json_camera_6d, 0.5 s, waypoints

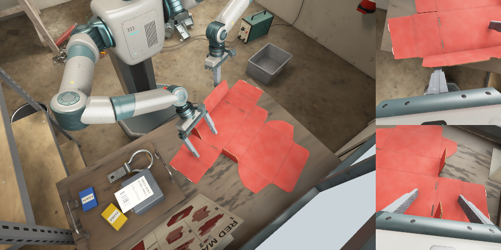R 76 76 877, 46 72 53, -60 69 -41, 128. L 145 -203 1010, 11 67 73, -60 63 -49, 0. Base. Camera 811, 0 -51 -86
{"right": {"position": [0.076, 0.076, 0.877], "rotation": [0.657, 0.123, -0.744, -0.597, 0.688, -0.413], "gripper": 0.128}, "left": {"position": [0.145, -0.203, 1.010], "rotation": [0.794, 0.387, -0.470, -0.599, 0.633, -0.490], "gripper": 0.000}, "base": [0.000, 0.000, 0.000]}

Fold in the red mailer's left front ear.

{"right": {"position": [0.076, 0.083, 0.890], "rotation": [0.667, 0.141, -0.732, -0.598, 0.688, -0.412], "gripper": 0.128}, "left": {"position": [0.153, -0.184, 1.027], "rotation": [0.794, 0.375, -0.478, -0.597, 0.631, -0.496], "gripper": 0.000}, "base": [0.000, 0.000, 0.000]}
